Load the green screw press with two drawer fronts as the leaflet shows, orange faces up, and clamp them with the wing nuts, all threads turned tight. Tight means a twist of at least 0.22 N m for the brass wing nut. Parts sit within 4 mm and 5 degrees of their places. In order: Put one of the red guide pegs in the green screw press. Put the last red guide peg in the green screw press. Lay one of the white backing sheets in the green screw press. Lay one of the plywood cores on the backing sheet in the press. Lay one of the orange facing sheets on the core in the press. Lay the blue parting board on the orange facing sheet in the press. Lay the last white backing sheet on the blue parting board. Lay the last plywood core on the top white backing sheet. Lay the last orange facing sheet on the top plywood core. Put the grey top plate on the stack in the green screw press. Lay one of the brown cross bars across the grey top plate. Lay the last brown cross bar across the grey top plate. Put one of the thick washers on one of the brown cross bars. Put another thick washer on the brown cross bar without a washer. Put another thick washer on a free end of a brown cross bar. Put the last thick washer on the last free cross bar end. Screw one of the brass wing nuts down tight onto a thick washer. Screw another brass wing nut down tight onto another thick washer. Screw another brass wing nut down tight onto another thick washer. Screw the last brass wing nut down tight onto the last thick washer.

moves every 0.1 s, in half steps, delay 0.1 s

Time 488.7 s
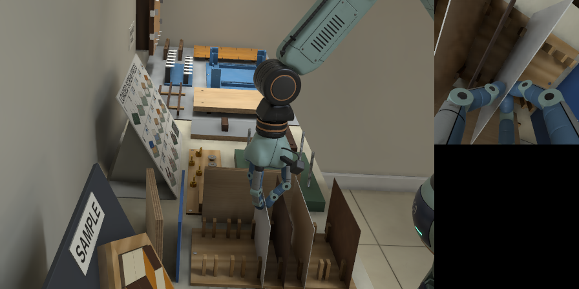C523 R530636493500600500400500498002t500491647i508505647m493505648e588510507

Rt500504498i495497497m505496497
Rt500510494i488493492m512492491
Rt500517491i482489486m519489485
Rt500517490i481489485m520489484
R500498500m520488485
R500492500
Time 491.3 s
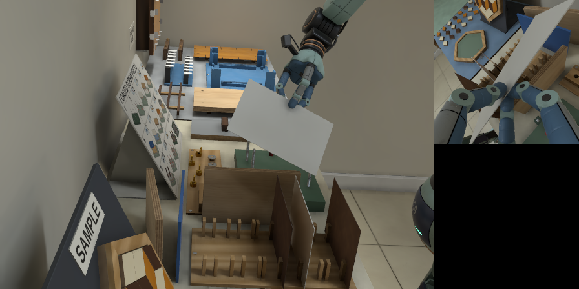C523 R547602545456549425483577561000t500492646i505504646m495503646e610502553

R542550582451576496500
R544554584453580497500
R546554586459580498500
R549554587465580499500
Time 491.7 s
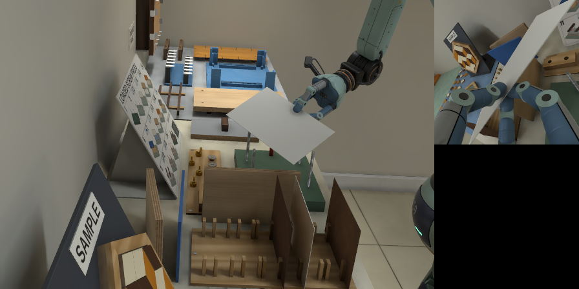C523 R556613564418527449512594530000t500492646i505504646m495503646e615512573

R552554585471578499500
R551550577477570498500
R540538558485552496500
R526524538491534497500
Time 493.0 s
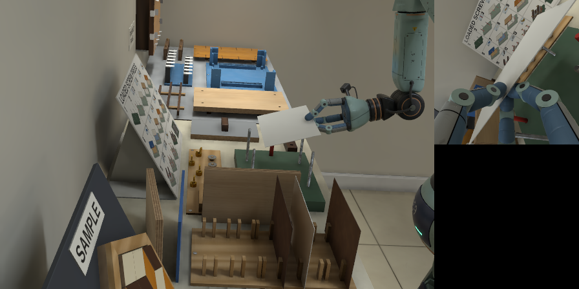C523 R566627584404527498527596501000t500492646i505504646m495503646e619524586

R483554497499500484500
R491558497500500490500
R498558498501500494500
R498558500501500494500
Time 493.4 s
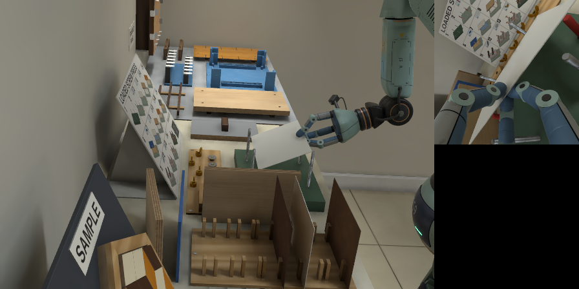C523 R563641583407537497537593502000t500492646i505504646m495503646e613531589

R500554500499500494500
R502544500
R502536500
R504532499
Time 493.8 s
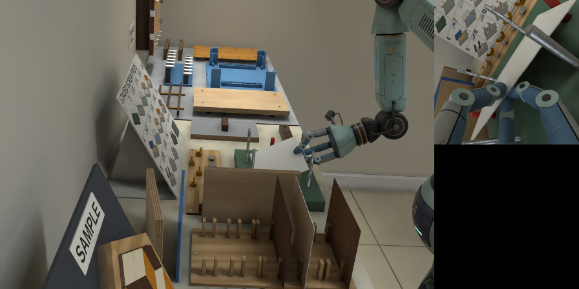C523 R563651583408539497539592501000t500492646i505504646m495503646e611541594

R506532499
R506532499
R504528501
R502518500502500498500
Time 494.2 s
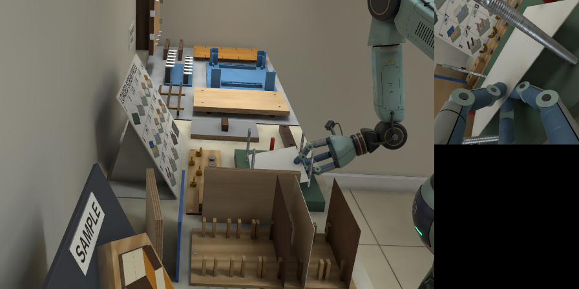C523 R564658583408539497539592501000t500492646i505504646m495504646e611548597

hold
R500500500500500500500
hold
Rm519488486
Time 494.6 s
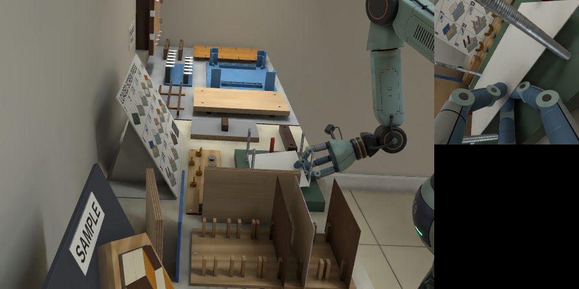C523 R564659583408540497540592502000t500492646i505504646m495504646e611549597

R504498499t500510494i488492491m513492490
R508496501t500500498i499498497m502498496
R518496501t500494501i507503501m494503500
R526496500t500493501i507503501m493503500
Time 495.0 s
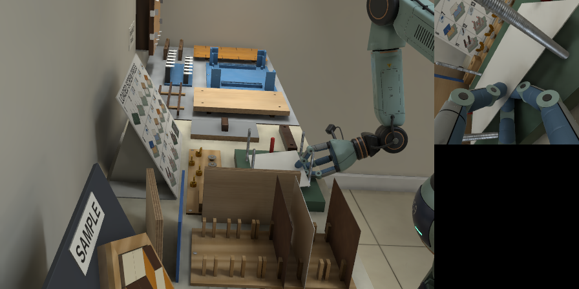C523 R565658583408540497539592502001t500490646i506505645m494504646e612548598

R533494501t500494501m494503501
R529494501t500497501
R516496501t500499500
R506500499t500501500
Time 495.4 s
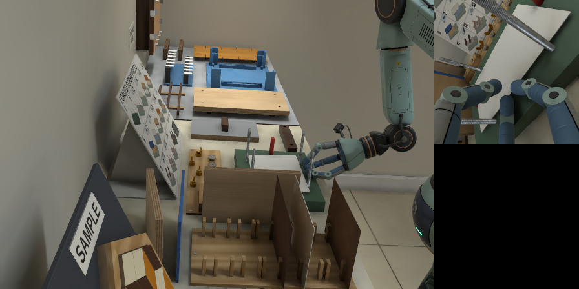C523 R572657583408539497539592502014t500484647i513508647m487508646e618547600

hold
hold
hold
R511476502t500494500i505503500m495503500
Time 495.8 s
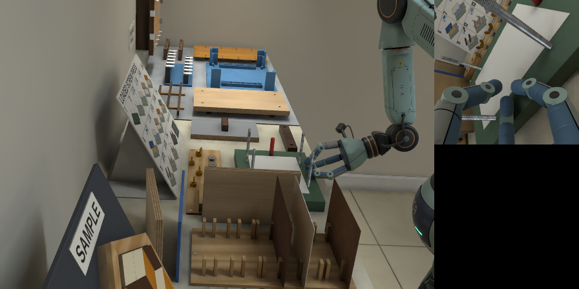C523 R572657583408540497540592502014t500485647i513508647m487508646e618548600

R521452503498498500500t500486500i512507500m488507500
R514440500492486499500
R498436498488474500500i509505500
R481432497491462497500m496502500
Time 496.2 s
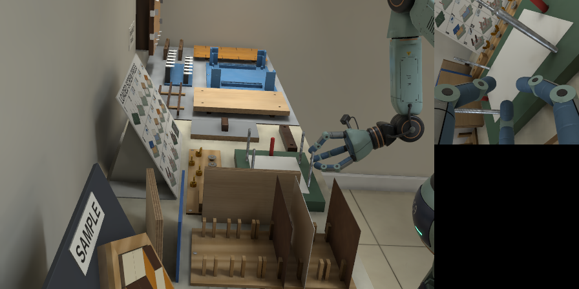C523 R574647583409539490540592501037t500473647i522513647m478513646e624534596

R470430491497456492500
R459434482502450486500
R453442475509446482500
R447454462515442477500
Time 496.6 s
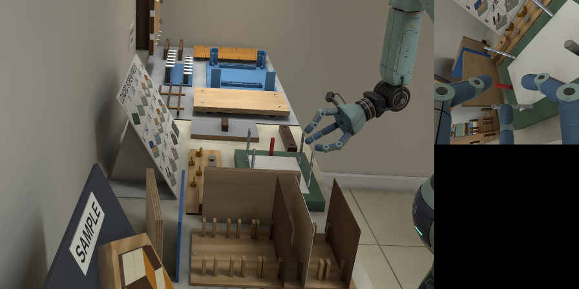C523 R567633579421546460544589514042t500471647i525515647m475514646e619518582

R443468450518440471500
R440480441523442468500
R439486433529444469500
R440490431534448470500
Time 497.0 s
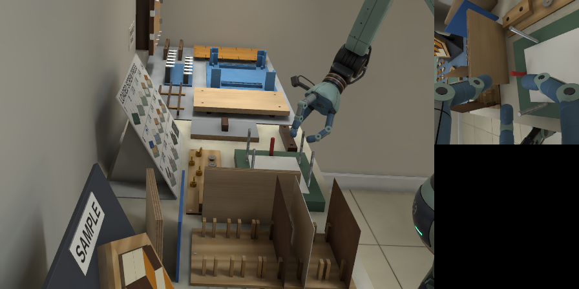C523 R555627566461571441548570552042t500471647i525515647m475514646e607510564

R440494431538450474500
R442496430539454479500
R442496428542456483500
R444496428543460489500
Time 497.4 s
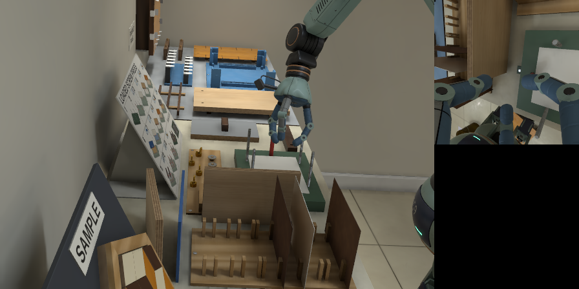C523 R545627553491588454536546581042t500471647i525515647m475514646e598507546

R444496428544462495500
R446496430542464499500
R448496431541466503500
R454496441534472507500
